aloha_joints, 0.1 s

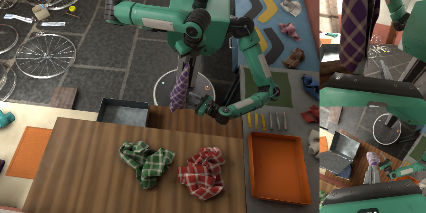R joints 135 16 -95 79 -45 112 -149, 484 -42 559, -11 -8 -99, -61 79 0, 1. L joints 49 34 -54 103 135 -69 -71, 464 2 227, -49 -86 -13, -87 49 0, 41. Torso joints 583. Base. Camera 1091 -61 1277, -46 -7 -88, -14 99 -1
[0.860, 0.595, -0.946, 1.793, 2.348, -1.204, -1.235, 0.37, 2.351, 0.287, -1.650, 1.384, -0.783, 1.958, -2.605, 0.01, 0.583, 0.000, 0.000, 0.000]

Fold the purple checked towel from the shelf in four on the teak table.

[0.860, 0.593, -0.947, 1.796, 2.345, -1.200, -1.232, 0.37, 2.351, 0.287, -1.650, 1.384, -0.783, 1.958, -2.606, 0.00, 0.583, 0.000, 0.000, 0.000]
